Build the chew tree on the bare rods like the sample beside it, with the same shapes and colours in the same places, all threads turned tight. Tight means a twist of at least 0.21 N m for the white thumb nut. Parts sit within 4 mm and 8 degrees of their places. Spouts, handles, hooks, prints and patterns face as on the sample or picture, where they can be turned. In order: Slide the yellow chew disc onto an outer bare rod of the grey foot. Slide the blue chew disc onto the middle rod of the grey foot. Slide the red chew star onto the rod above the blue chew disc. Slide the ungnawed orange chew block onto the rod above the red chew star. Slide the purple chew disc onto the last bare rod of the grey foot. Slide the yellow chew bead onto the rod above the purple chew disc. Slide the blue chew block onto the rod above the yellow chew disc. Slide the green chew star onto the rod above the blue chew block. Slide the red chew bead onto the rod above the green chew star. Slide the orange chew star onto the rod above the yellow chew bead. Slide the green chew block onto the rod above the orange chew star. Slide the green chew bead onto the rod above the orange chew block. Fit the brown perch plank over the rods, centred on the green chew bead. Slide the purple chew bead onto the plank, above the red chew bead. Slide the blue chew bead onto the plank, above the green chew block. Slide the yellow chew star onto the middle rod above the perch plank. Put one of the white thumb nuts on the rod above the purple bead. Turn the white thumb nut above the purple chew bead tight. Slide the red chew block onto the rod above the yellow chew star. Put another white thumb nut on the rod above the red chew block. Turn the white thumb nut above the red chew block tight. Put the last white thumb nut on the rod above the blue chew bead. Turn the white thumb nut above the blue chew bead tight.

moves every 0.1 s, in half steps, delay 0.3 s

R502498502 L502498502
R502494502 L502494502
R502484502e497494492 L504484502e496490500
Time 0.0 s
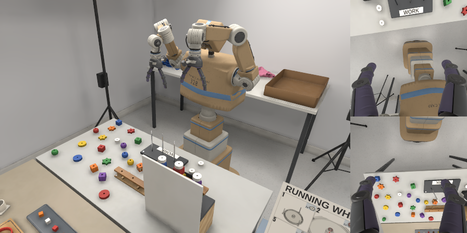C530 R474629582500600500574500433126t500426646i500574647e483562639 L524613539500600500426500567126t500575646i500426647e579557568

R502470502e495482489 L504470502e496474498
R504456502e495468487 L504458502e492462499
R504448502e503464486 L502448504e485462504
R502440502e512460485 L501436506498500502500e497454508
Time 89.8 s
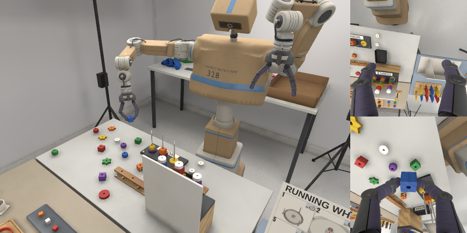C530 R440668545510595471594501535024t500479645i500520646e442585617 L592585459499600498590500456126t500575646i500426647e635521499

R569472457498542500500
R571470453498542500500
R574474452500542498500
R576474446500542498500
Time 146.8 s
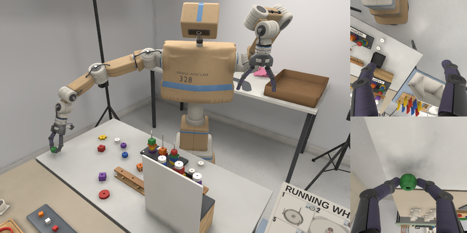C530 R341693510473590465580500440028t500476645i500521646e395607574 L587597489500600497600500490126t500575646i500426647e616533539

R591430496
R605454495
R613480494
R617498495
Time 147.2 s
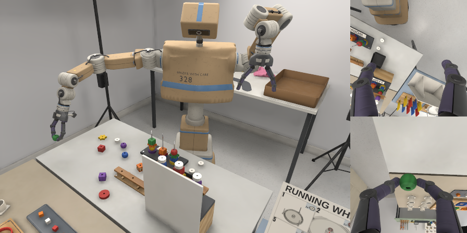C530 R350676510473589464580500440028t500476645i500521646e392600582 L588597489500600497600500490126t500575646i500426647e616533539

R621510493
R618514491e502506466
R616514486
R615510478
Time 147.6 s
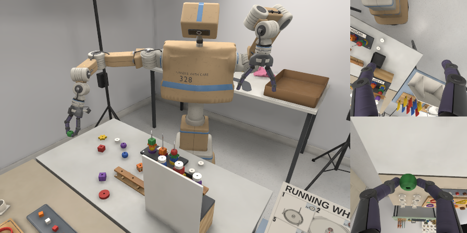C530 R374671508473589464580501440028t500476645i500521646e392598586 L588597489500600497600500490126t500575646i500426647e616533539

R613510474502500498500
R610508466e529512403
R608502451e538500391
R599496442e548482389
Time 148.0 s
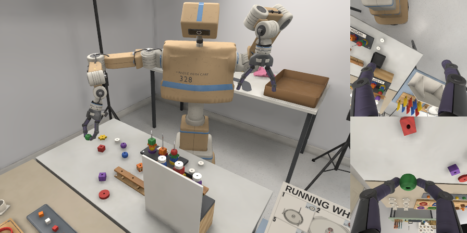C530 R395674505473589464580500440028t500476645i500521646e393600578 L588597489500600497600500490126t500575646i500426647e616533539

R599488440e558472390
R600482447e568458395
R606474465e574448407 Le496502498
R610470488e579440420
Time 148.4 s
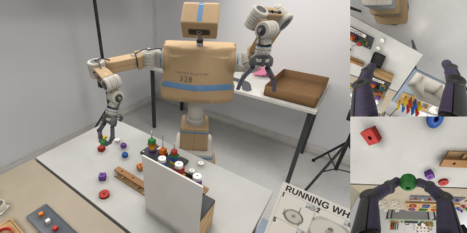C530 R416675496474590465580500440028t500476645i500521646e400600557 L588597489500600497600500490126t500575646i500426647e616533539

R614466508e584432431
R612466520e593426440
R609466532e602422451
R607466538e607418463
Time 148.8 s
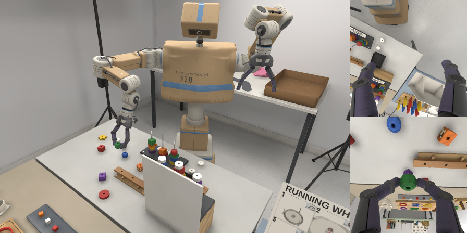C530 R437671487474590465580500440028t500476645i500521646e414590538 L588597489500600497600500490126t500575646i500426647e616533539

R606466544500500498500e615420476
R604466543e622420491
R604468545e628426504
R600474543e618446511
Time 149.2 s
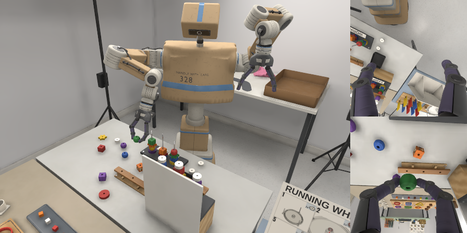C530 R461664493473590464580500440028t500476645i500521646e441570526 L588597489500600497600500490126t500575646i500426647e616533539

R580486537e586476507
R559496529502500498500
R529500513
hold
